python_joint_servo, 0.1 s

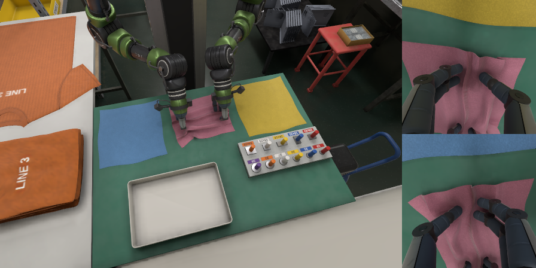R joints -37 -22 123 -25 -70 -140, 339 -78 18, 0 0 -100, -100 0 0, 21, tips 0 -20 146, 12 22 147, -12 14 146. L joints -37 -23 124 -25 -71 -139, 332 83 18, -1 0 -100, 100 4 -1, 29, tips 0 26 145, 12 -19 147, -12 -22 147. Torso joints 631. Base. Camera 758 -100 707, -45 11 -89, 23 97 0
right.servo_j([-0.654, -0.386, 2.154, -0.438, -1.213, -2.447])
right.gripper.move(0.021)
right.move_thumb(0.000, -0.020, 0.146)
right.move_index(0.012, 0.022, 0.147)
right.move_middle(-0.012, 0.014, 0.146)
left.servo_j([-0.653, -0.402, 2.166, -0.443, -1.231, -2.419])
left.gripper.move(0.029)
left.move_thumb(0.000, 0.026, 0.145)
left.move_index(0.012, -0.019, 0.147)
left.move_middle(-0.012, -0.022, 0.147)
torso.move(0.631)
base.move(0.000, 0.000, 0.000)

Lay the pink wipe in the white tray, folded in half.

right.servo_j([-0.653, -0.386, 2.149, -0.434, -1.213, -2.448])
right.gripper.move(0.018)
right.move_thumb(0.000, -0.020, 0.145)
right.move_index(0.012, 0.020, 0.147)
right.move_middle(-0.012, 0.009, 0.147)
left.servo_j([-0.651, -0.400, 2.161, -0.440, -1.230, -2.421])
left.gripper.move(0.026)
left.move_thumb(0.000, 0.026, 0.146)
left.move_index(0.012, -0.013, 0.146)
left.move_middle(-0.012, -0.021, 0.147)
